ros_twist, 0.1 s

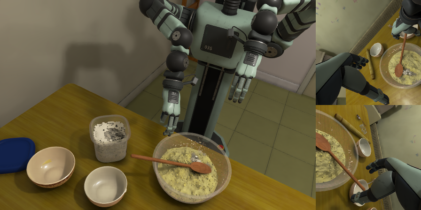R 626 -41 1003, 12 -19 -97, 87 49 1, 66, tips 13 0 105, 20 79 105, 5 79 105, -8 34 55. L 518 127 1142, 0 0 -100, -100 0 0, 81, tips 13 10 103, 18 -89 104, 3 -89 105, -11 -90 102. Camera 1209 112 1605, -72 -23 -66, -39 92 10

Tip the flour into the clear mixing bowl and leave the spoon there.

right_twist: {linear: {x: 0.000, y: 0.001, z: 0.005}, angular: {x: 0.00, y: 0.00, z: 0.00}}
right_gripper: {position: 0.074}
right_thumb: {thumb_x: 0.000, thumb_y: 0.000, thumb_z: 0.000}
right_index: {index_x: 0.000, index_y: 0.000, index_z: 0.000}
right_middle: {middle_x: 0.000, middle_y: 0.000, middle_z: 0.000}
right_ring: {ring_x: 0.000, ring_y: 0.000, ring_z: 0.000}
left_twist: {linear: {x: 0.000, y: 0.000, z: 0.000}, angular: {x: 0.00, y: 0.00, z: 0.00}}
left_gripper: {position: 0.081}
left_thumb: {thumb_x: 0.000, thumb_y: 0.000, thumb_z: 0.000}
left_index: {index_x: 0.000, index_y: 0.000, index_z: 0.000}
left_middle: {middle_x: 0.000, middle_y: 0.000, middle_z: 0.000}
left_ring: {ring_x: 0.000, ring_y: 0.000, ring_z: 0.000}
